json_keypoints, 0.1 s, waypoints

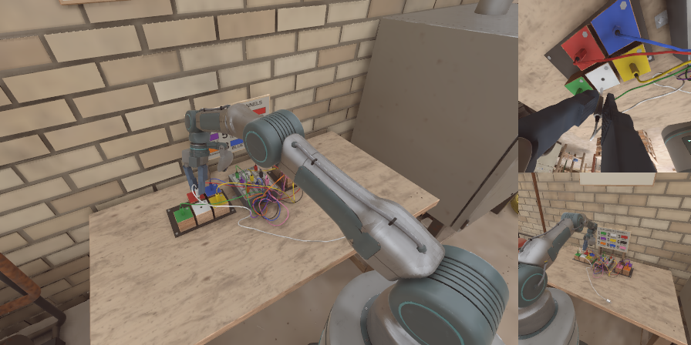R 714 174 143, -28 27 -92, -77 -64 4, 11. Base. Camera 45 324 760, 66 -40 -64, -54 -84 -3
{"arm": {"points": [747.5, 141.7, 253.4, 726.3, 184.3, 142.1, 702.4, 164.3, 143.4]}, "base": [0.0, 0.0, 0.000]}

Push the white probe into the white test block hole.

{"arm": {"points": [747.6, 142.1, 245.5, 722.1, 180.6, 134.3, 706.7, 167.9, 135.2]}, "base": [0.6, -0.9, 0.000]}
